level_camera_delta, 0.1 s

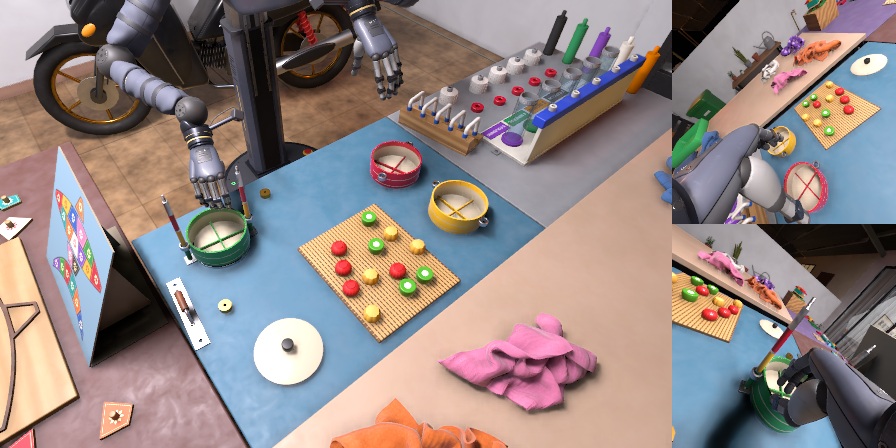R -262 731 691, 16 95 -28, 27 -32 -91, 12, tips 20 35 123, 20 64 126, 4 59 124, -12 56 121, -27 60 108. L 82 524 876, 0 100 0, -56 0 83, 96, tips 15 12 123, 21 -106 124, 4 -106 125, -13 -107 122, -28 -104 102. Base. Camera 818, 1 76 65, 100 -1 0

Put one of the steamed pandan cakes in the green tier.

R500450500500500500509t496495501i501502500m500506501r499510501l499507501 L500500500
